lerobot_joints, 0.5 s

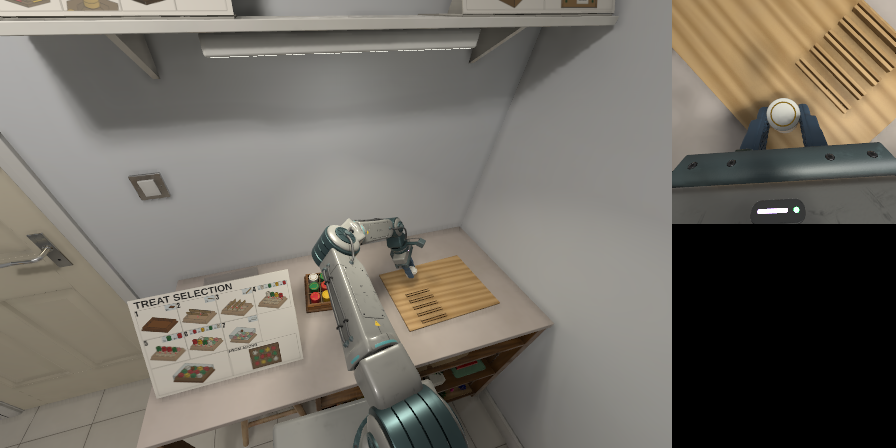R joints -8 85 -60 72 42 55 84, 576 -321 56, -27 -40 -87, -81 59 -1, 34. Torso joints 594. Base. Head -14 40. Camera 6 129 855, 74 -19 -64, -24 -97 0
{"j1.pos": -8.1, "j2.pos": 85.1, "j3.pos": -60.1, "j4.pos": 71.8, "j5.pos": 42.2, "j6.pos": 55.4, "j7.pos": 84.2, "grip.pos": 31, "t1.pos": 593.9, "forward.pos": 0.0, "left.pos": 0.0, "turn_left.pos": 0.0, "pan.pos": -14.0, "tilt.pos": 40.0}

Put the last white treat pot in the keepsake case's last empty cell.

{"j1.pos": -10.9, "j2.pos": 94.1, "j3.pos": -65.5, "j4.pos": 64.5, "j5.pos": 36.3, "j6.pos": 60.6, "j7.pos": 95.0, "grip.pos": 22, "t1.pos": 594.0, "forward.pos": 0.0, "left.pos": 0.0, "turn_left.pos": 0.0, "pan.pos": -14.1, "tilt.pos": 40.0}
